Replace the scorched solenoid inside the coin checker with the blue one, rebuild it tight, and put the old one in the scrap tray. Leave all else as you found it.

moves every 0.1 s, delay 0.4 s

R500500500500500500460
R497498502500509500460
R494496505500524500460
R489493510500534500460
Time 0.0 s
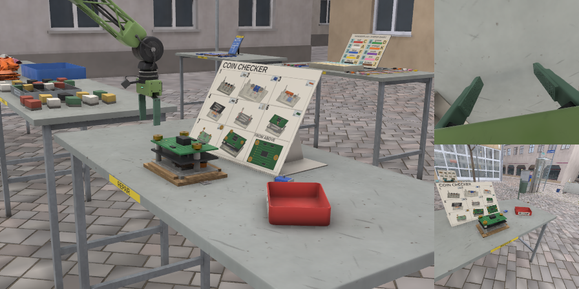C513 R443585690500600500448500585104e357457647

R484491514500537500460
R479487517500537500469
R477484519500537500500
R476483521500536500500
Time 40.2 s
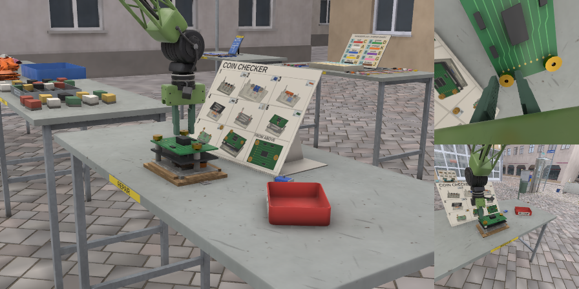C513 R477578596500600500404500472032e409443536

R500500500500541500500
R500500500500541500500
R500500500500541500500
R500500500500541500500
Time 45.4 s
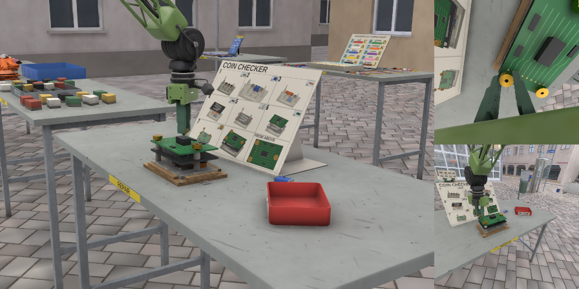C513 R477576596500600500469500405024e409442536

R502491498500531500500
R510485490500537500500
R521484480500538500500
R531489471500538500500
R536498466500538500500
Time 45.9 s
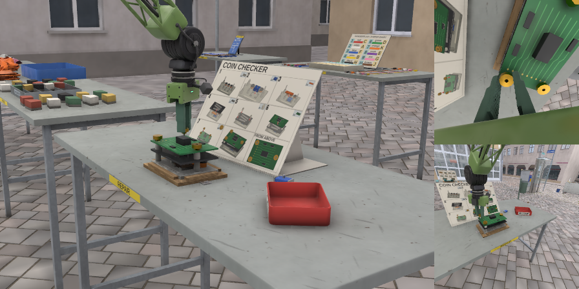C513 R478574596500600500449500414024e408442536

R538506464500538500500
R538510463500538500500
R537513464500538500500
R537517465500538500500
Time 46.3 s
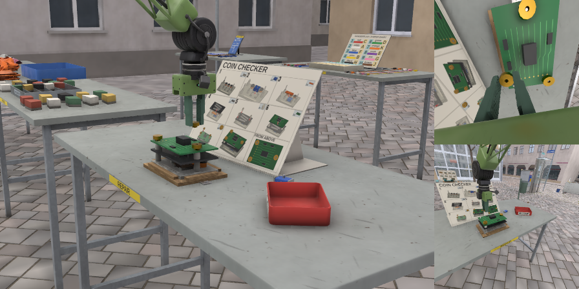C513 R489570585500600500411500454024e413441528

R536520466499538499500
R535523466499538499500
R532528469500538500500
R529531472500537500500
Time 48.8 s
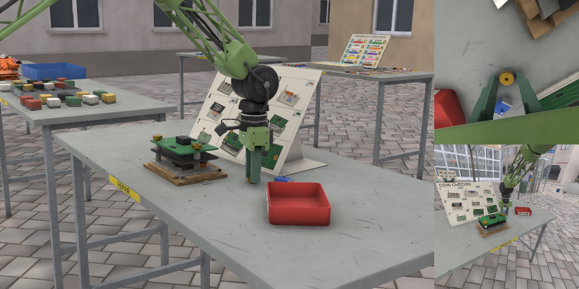C513 R522595553500600500491500600036e440459514

R467470517500534500500
R462475520500534501500
R460478521500534501500
R458482522500535500500
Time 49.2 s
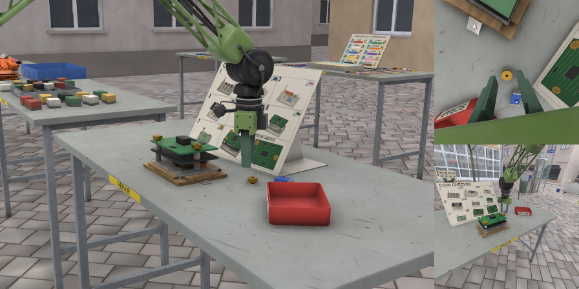C513 R516584556500600500540500592036e433451514

R457484523500535500500
R456486523500534501500
R457489523500534501500
R456491523500534500500
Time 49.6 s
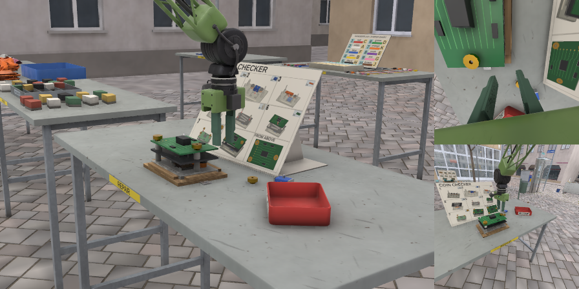C513 R499574565500600500579500561036e420441517

R455494523500534500500
R456499524500535501500
R457503522500535501500
R466511518500534500500
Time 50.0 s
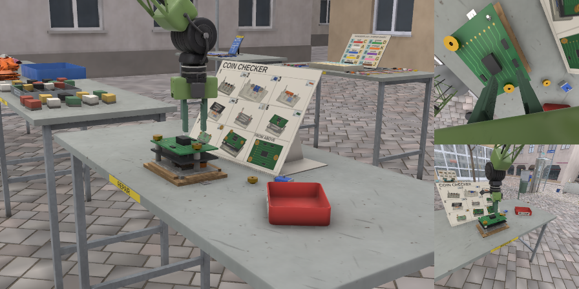C513 R481569575500600500599500515036e408433522

R476517513500533500500
R488520507500527501500
R496518502500520500500
R500513499500511500500
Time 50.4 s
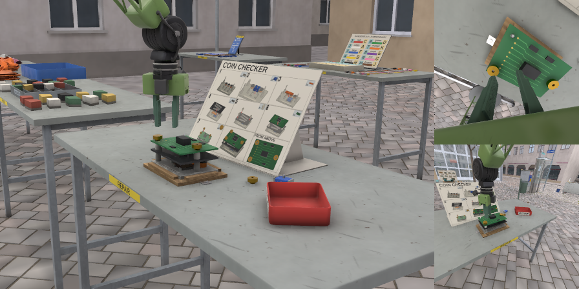C513 R463570584500600500594500465036e399430528

R500508500
hold
hold
hold
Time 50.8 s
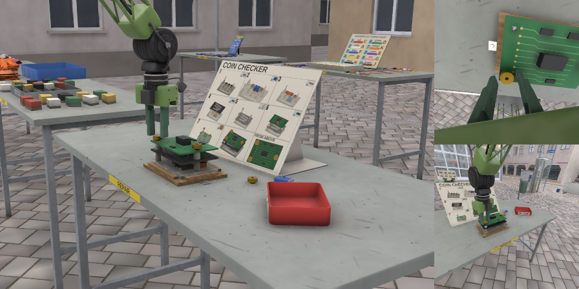C513 R460578586500600500579500439036e400433531

hold
R500500500500500500477
hold
hold
hold
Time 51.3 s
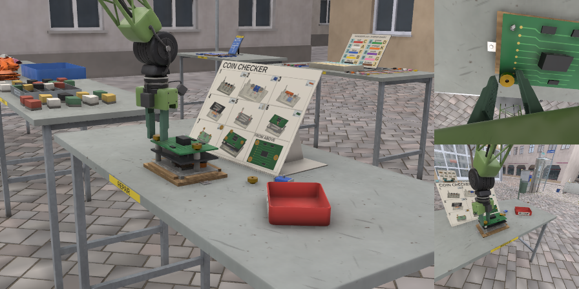C513 R460579586500600500579500438036e400433531

hold
hold
R500500500500497500500
R500500500500483500500
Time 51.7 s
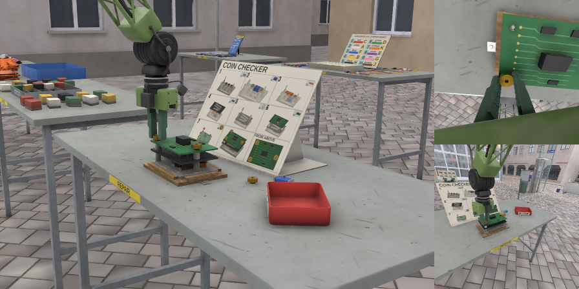C513 R460579586500600500579500438023e400433531

R500500500500468500500
R500500500500460500500
R500500500500458500500
R500500500500458500500
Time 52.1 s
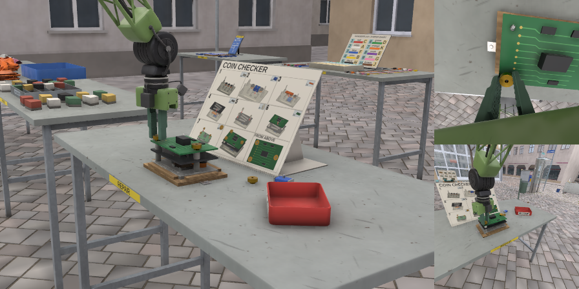C513 R460579586500600500581500442023e400433531

R500500500500459500500
R500500500500459500500
R500500500500459500500
R500500500500459500500
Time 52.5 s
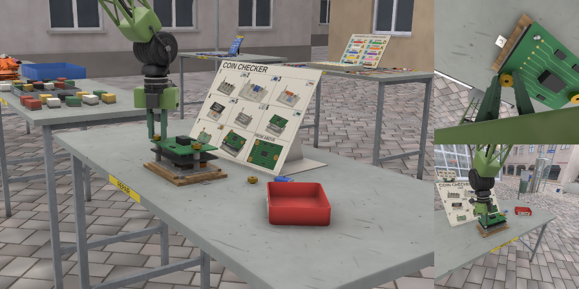C513 R460579586500600500600500496023e400433532

R500500499500459500500
R500500499500458500500
R500500500500458500500
R500500500500459500500
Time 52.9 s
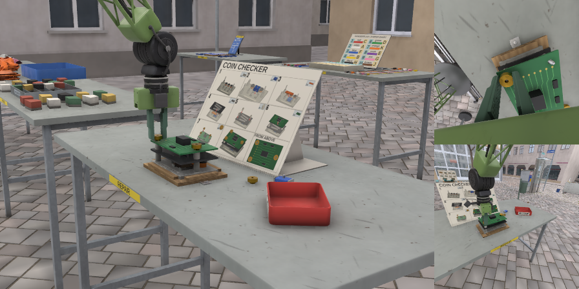C513 R460579586500600500585500553023e400433531

R500500500500459500500
R500500500500459500500
R501500500500459500500
R501500500500459500500
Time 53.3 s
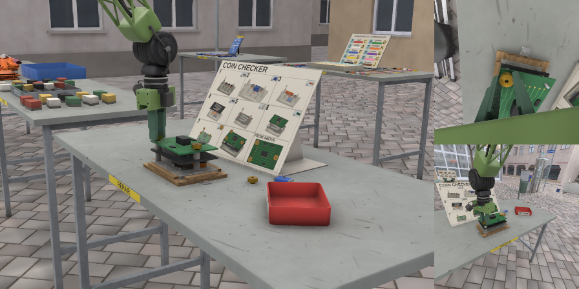C513 R460579586500600500538500592023e400433531

R500500500500458500500
R500500500500458500500
R500500499500459500500
R500500499500459500500
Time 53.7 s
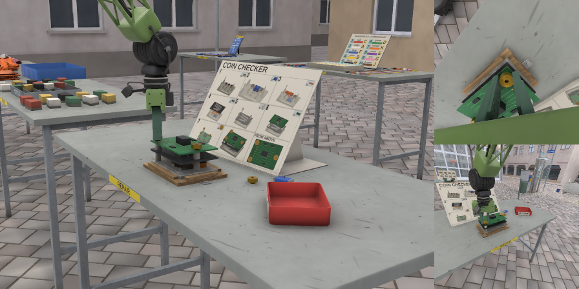C513 R460579586500600500479500598023e400433531

R500500500500459500500
R500500500500459500500
R500500500500459500500
R500500500500459500500
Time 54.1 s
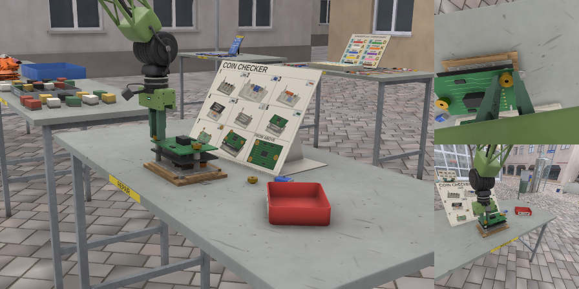C513 R460579586500600500427500568023e400433531

R500500500500459500500
R500500500500458500500
R500500500500458500500
R500500500500459500500
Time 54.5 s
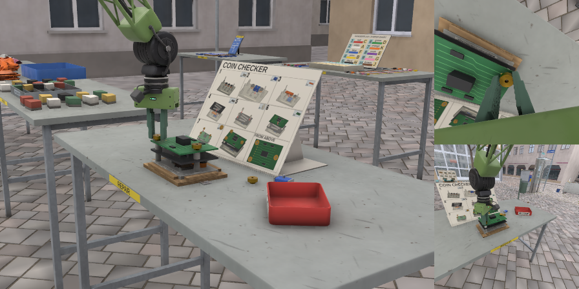C513 R460578586500600500401500514023e400433531

R500500500500459500500
R500500500500459500500
R500500500500459500500
R500500500500459500500
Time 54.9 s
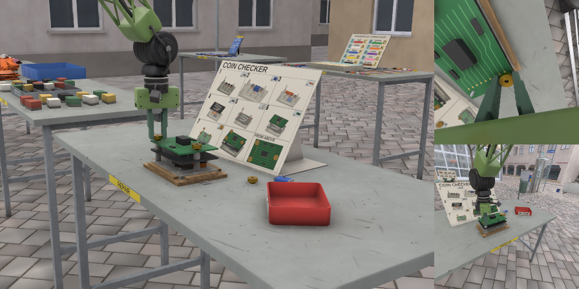C513 R460578586500600500411500455023e400433531

R500500500500458500500
R500500500500458500500
R500500500500459500500
R500500500500459500500
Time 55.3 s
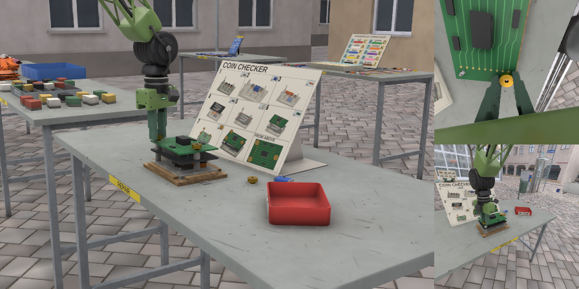C513 R460578586500600500452500412023e400433531

R500500500500459500500
R500500500500461500500
R500500500500475500500
hold
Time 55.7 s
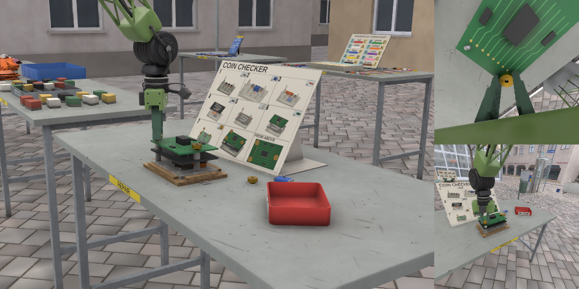C513 R460578586500600500511500401023e400433531

hold
hold
R500500500500517500510
R500500500500534500509
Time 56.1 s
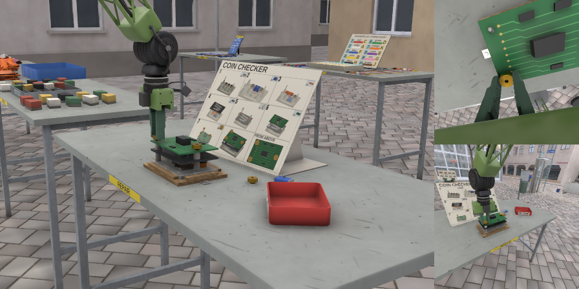C513 R460578586500600500553500415023e400433531

R500500500500541500500
R500500500500541500500
R500500500500541500500
R500500500500542500500
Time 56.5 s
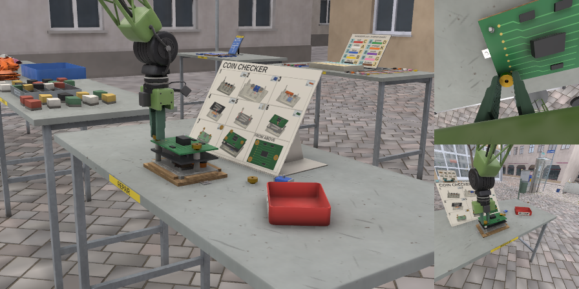C513 R460578586500600500539500408026e400433531

R500500500500542500500
R500500500500541500500
R500500500500541500500
R500500500500541500500
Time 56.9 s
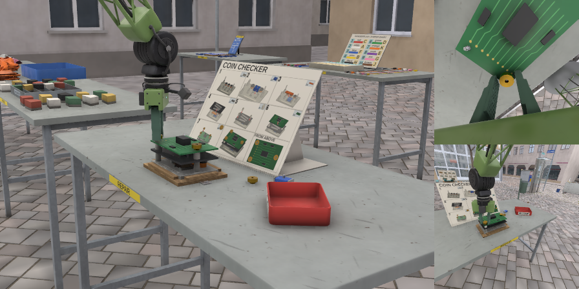C513 R460578586500600500479500402032e400433531

R500500500500541500500
R500500500500541500500
R500500500500541500500
R500500500500541500500
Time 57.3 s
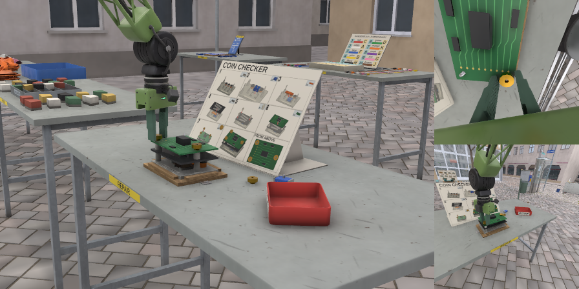C513 R460578586500600500427500432032e400433531

R500500500500541500500
R500500500500541500500
R500499500500541500500
R500499500500541500500
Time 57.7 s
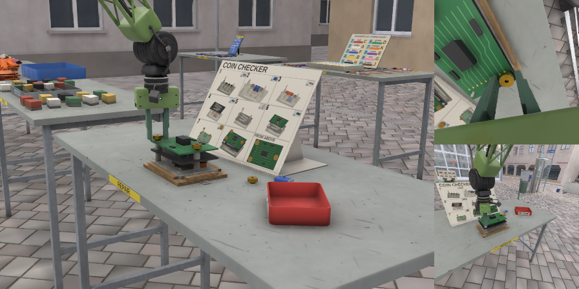C513 R460578586500600500401500486032e400433531

R500500500500542500500
R500501500500542500500
R500500500500541500500
R500500500500541500500
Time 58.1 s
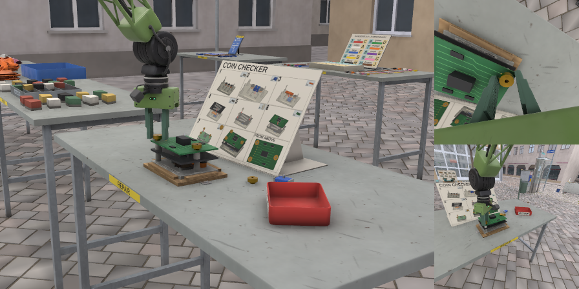C513 R460578586500600500411500545032e400433531

R500500500500541500500
R500500500500541500500
R500500500500541500500
R500500500500541500500
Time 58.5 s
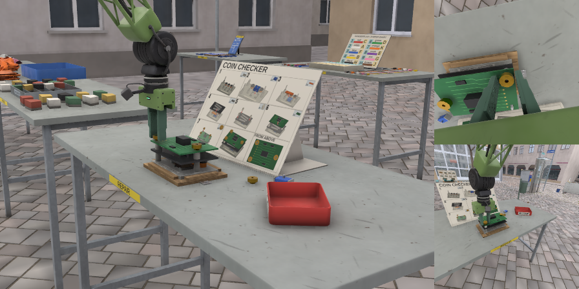C513 R460578586500600500452500588032e400433531

R500500500500541500500
R500500500500541500500
R500500500500542500500
R500500500500542500500
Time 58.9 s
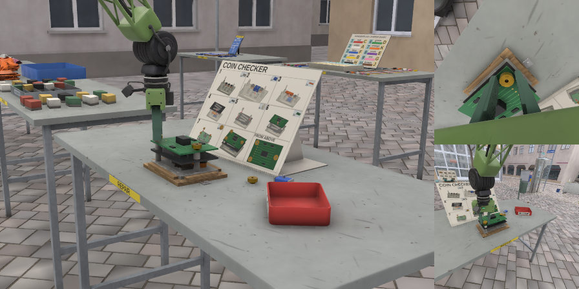C513 R460578586500600500511500599032e400433531

R500500500500541500500
R500500500500541500500
R500500500500541500500
R500500500500541500500
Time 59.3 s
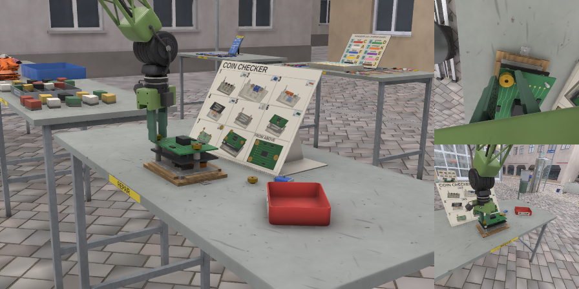C513 R460578586500600500566500575032e400433531

R500500500500541500500
R500500500500541500500
R500500500500541500500
R500500500500541500500
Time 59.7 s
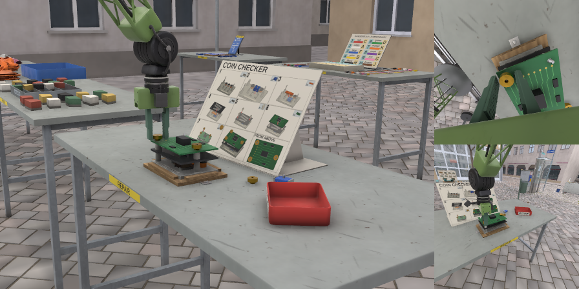C513 R460578586500600500597500524032e400433531

R500500500500539500500
R500500499500525500500
R500500500
R500500500
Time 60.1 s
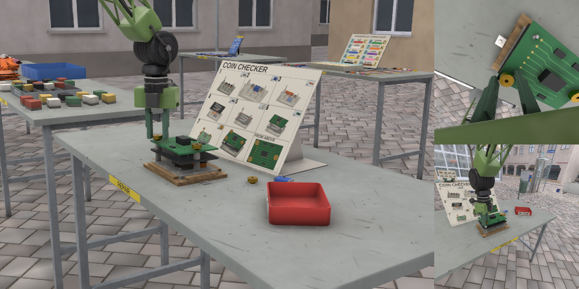C513 R460578586500600500593500464032e400433531

hold
R500500500500497500481
R500500500500483500500
R500500500500468500500
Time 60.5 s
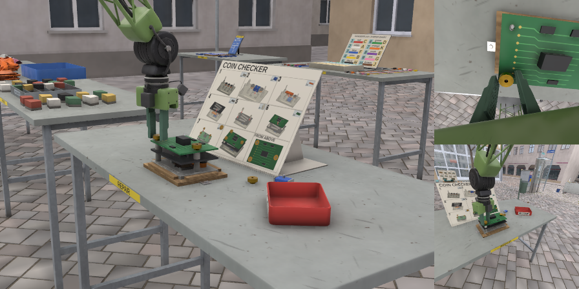C513 R460578586500600500579500438032e400433531

R500500500500460500500
R500500500500458500500
R500500500500459500500
R500500500500459500500
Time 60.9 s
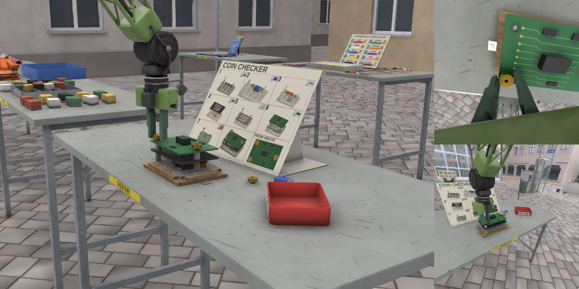C513 R460578586500600500588500452025e400433531

R500500500500459500500
R500500500500459500500
R500500500500459500500
R500500500500458500500
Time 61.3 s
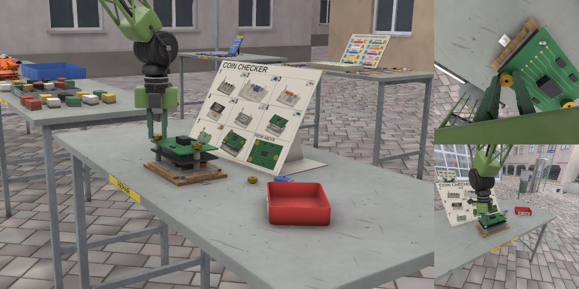C513 R460578586500600500599500511024e400433531

R500500500500458500500
R500500500500459500500
R500500500500459500500
R500500500500459500500
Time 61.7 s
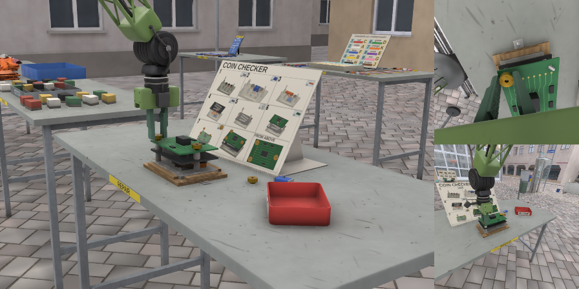C513 R460578586500600500575500566024e400433531

R500500500500459500500
R500500500500459500500
R500500500500458500500
R500500500500458501500
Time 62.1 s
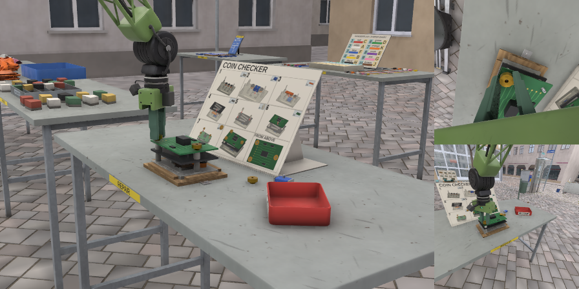C513 R460578586500600500524500597024e400433531

R500500500500459501500
R500500500500459500500
R500500500500459500500
R500500500500459500500
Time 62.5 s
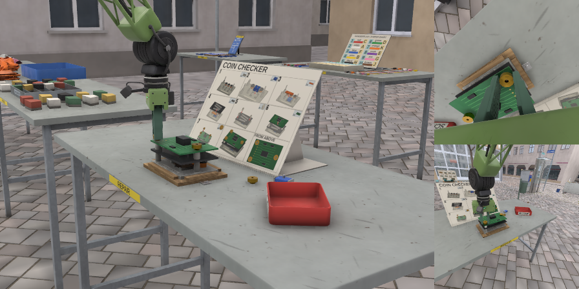C513 R460578586500600500464500593024e400433531

R500500500500459500500
R500500500500459500500
R500500500500459500500
R500500500500458500500
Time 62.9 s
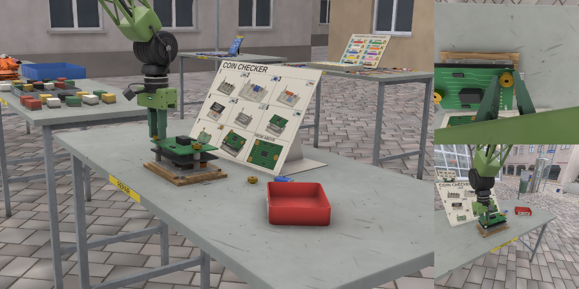C513 R460578586500600500417500556024e400433531

R500500500500458500500
R500500500500459500500
R500500500500459500500
R500500500500459500500
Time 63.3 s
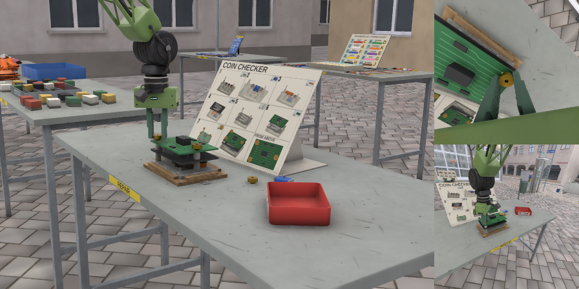C513 R460578586500600500400500499024e400433531

R500500500500459500500
R500500500500459501500
R500500500500458501500
R500500500500458500500
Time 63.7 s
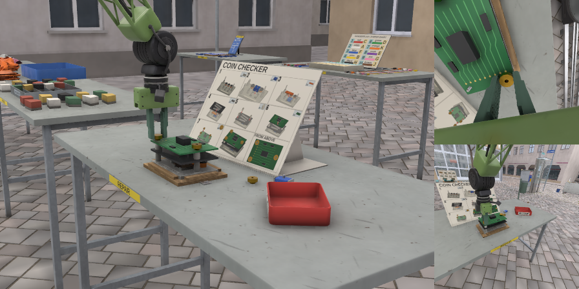C513 R460578586500600500419500442024e400433531

R500500500500459500500
R500500500500459500500
R500500500500459500500
R500500500500459500500
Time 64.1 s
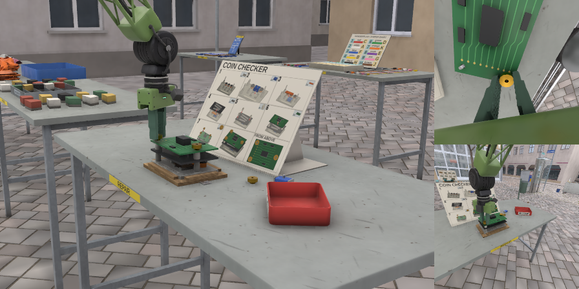C513 R460578586500600500467500406024e400433531

R500500500500461500500
R500500500500475500500
hold
hold
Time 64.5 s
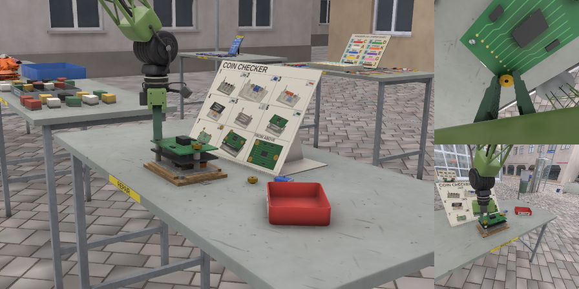C513 R460578586500600500526500403024e400433531

hold
R500500500500517500510
R500500500500534500507
R500500500500541500500
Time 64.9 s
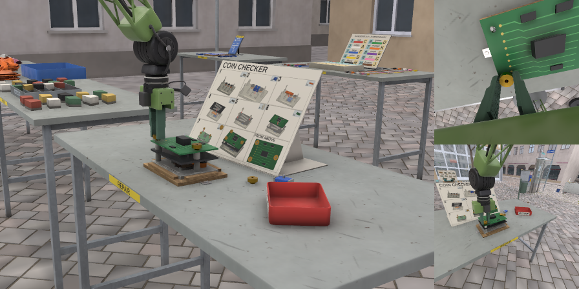C513 R460578586500600500553500415024e400433531

R500500500500541500500
R500500500500541500500
R500500500500541500500
R500500500500541500500
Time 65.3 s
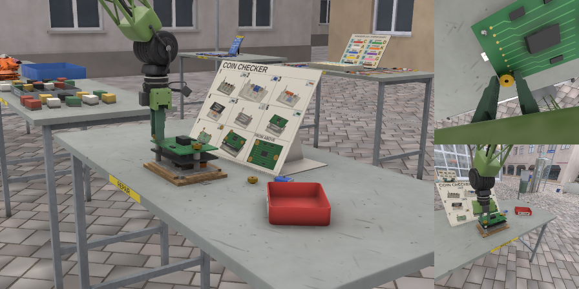C513 R460578586500600500524500403032e400433531

R500500500500542500500
R500500500500542500500
R500500500500541500500
R500500500500541500500
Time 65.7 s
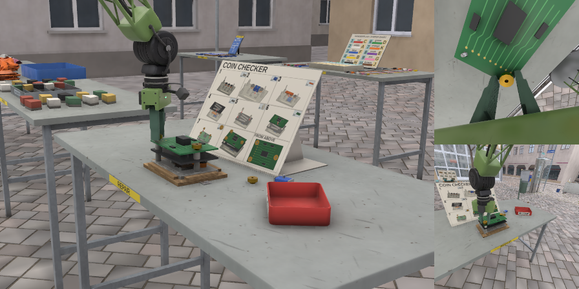C513 R460578586500600500465500406032e400433531

R500500500500541500500
R500500500500541500500
R500500500500541500500
R500500500500541500500
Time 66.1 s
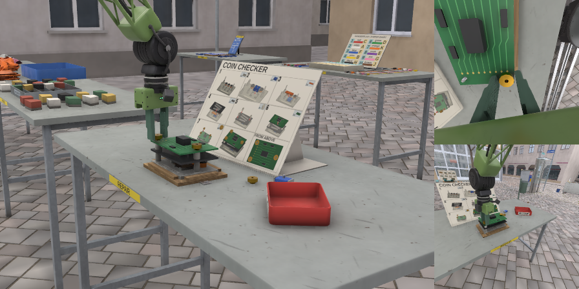C513 R460578586500600500417500444032e400433531

R500500500500541500500
R500500500500541500500
R500500500500541500500
R500500500500541500500
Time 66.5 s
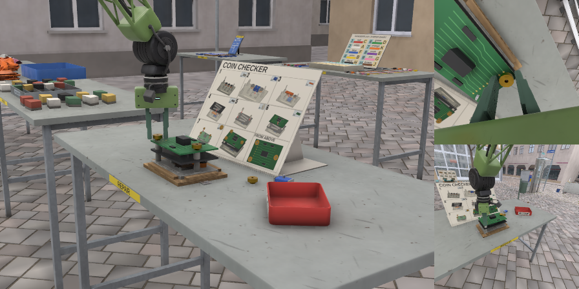C513 R460578586500600500400500501032e400433531

R500500500500542500500
R500500500500542500500
R500500500500541500500
R500500500500541500500
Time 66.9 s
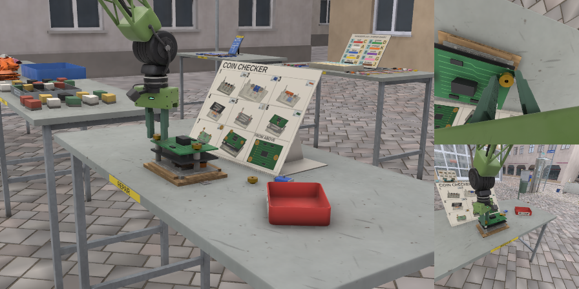C513 R460578586500600500418500558032e400433531

R500500500500541500500
R500500500500541500500
R500500500500541500500
R500500500500541500500
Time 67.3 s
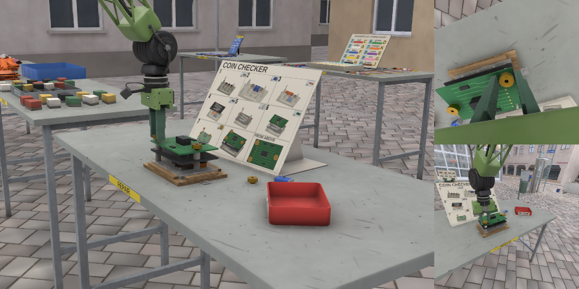C513 R460578586500600500466500594032e400433531

R500500500500541500500
R500500500500541500500
R500500500500542500500
R500500500500542500500
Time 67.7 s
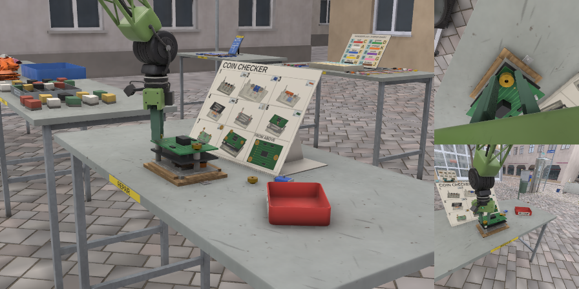C513 R460578586500600500526500597032e400433531

R500500500500541500500
R500500500500541500500
R500500500500541500500
R500500500500541500500
